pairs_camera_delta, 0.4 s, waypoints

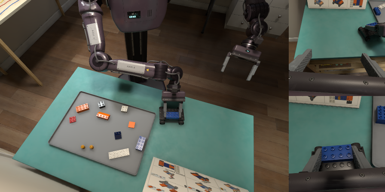R 142 96 823, -1 99 15, -100 -2 2, 63. L 434 -106 771, -33 92 20, -90 -37 23, 110. Base. Camera 807, 0 -51 -86

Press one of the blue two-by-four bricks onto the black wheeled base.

R: position x=+1 y=-2 z=-8 rotation rx=-0.2 ry=-0.4 rz=+0.3 grip=-11 | L: position x=+1 y=+2 z=-1 rotation rx=+0.1 ry=+0.0 rz=+0.0 | base forward=+0 left=+0 turn_left=+0.0
